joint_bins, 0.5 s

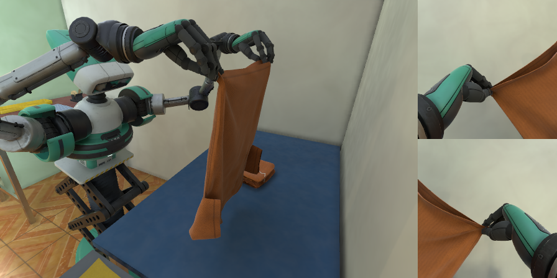R joints 141 46 -96 81 -100 34 -149, 692 -156 536, 71 26 -66, 62 23 75, 0, tips 16 42 125, 22 55 127, 3 45 125, -12 47 122, -27 49 109. L joints 106 34 -40 81 54 -60 17, 692 162 537, 70 -25 -67, -63 22 -75, 0, tips 15 -43 124, 22 -50 125, 5 -50 126, -12 -47 122, -28 -49 109. Torso joints 169. Base. Camera 886 -510 585, -45 79 -41, 87 50 1

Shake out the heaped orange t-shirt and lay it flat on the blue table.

98 65 121 33 87 96 152 0 128 128 128 128 128 128 128 128 128 128 128 128 128 128 128 141 81 110 33 85 191 127 0 128 128 128 128 128 128 128 128 128 128 128 128 128 128 128 129 128 128 128
